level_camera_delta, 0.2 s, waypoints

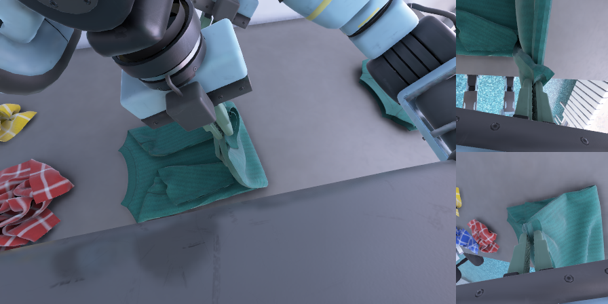R -54 269 374, -45 89 -10, 87 46 19, 8. L -9 232 155, 31 95 7, 93 -32 19, 3. Base. Head -12 63. Camera 1252, 0 89 45, 100 0 0

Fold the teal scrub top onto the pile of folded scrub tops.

R482519495500500499499 L483526495500500500498
